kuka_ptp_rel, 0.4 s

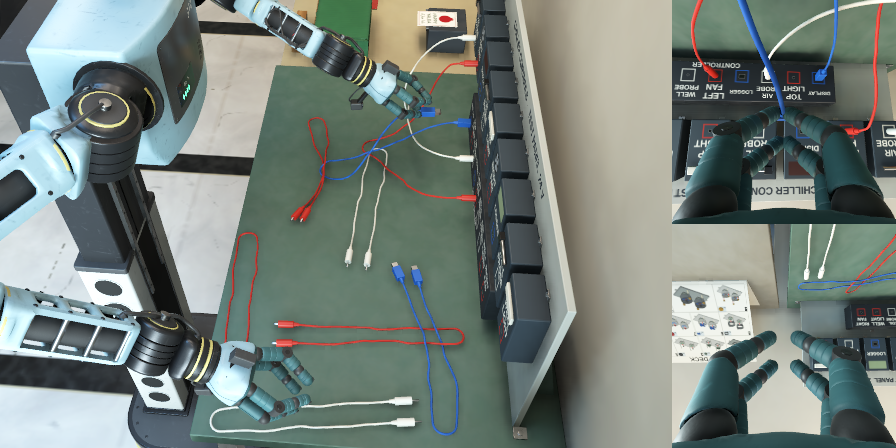R joints 69 122 -126 135 -63 -22 41, 331 -419 227, 85 0 -53, 0 100 0, 14, tips 19 -15 131, 19 15 131, -19 15 131, -19 -15 131. L joints -6 52 -25 120 -7 -48 -27, 508 278 197, 84 4 -54, -5 100 0, 1, tips 18 6 131, 19 -11 132, -19 -6 130, -19 5 130. Torso joints 900. Base. Camera 429 -842 1112, -6 64 -76, 100 9 0

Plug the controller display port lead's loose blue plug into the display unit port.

R: GRIP(13.9)
L: PTP_REL {A1 10.84, A2 2.64, A3 -2.53, A4 -9.82, A5 12.46, A6 6.87, A7 -7.65}
L: GRIP(0.0)
L: SET_thumb({thumb_x 0.0, thumb_y 1.5, thumb_z 1.0})
L: SET_index({index_x 0.0, index_y -3.5, index_z 2.0})
L: SET_middle({middle_x 0.0, middle_y -3.5, middle_z 2.0})
L: SET_ring({ring_x 0.0, ring_y 3.5, ring_z 2.0})
